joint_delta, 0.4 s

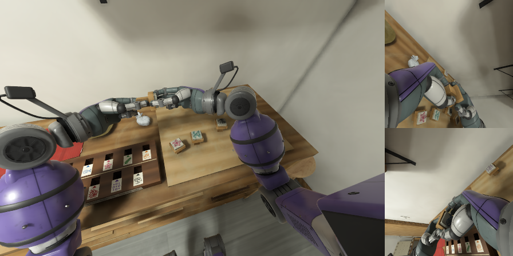R joints 47 17 -9 129 60 -67 88, 482 -4 1010, -1 100 0, 93 1 -38, 49, tips 15 15 124, 24 78 125, 6 79 126, -10 41 65. L joints 46 12 -2 131 58 -77 88, 481 26 1011, 3 -100 -2, -90 -4 42, 9, tips 15 -29 124, 16 -60 125, 7 -45 63, -10 -42 56. Torso joints 355. Base. Head -16 50. Camera 181 -22 1230, 62 -18 -77, -28 -96 0

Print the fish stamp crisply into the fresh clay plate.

R491522529498539500484510t500495500i500505500m501505500r500500501 L500500500500500500500491t501485496i503517493m500500500r500501500
